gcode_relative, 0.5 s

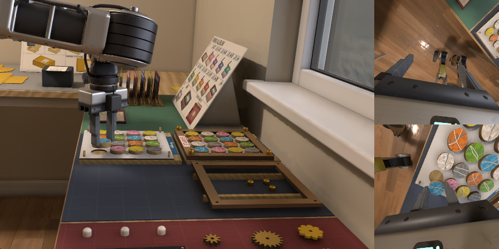R 379 -140 56, 0 -1 -100, 97 22 0, 36. L 324 240 249, 0 0 -100, 0 -100 0, 110. Base. Camera -91 -1027 384, 61 74 -27, 78 -62 7

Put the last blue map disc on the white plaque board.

T1 G91 G1 X-0.3 Y14.6 Z-9.2 A0.0 B0.0 C2.5 S0.0
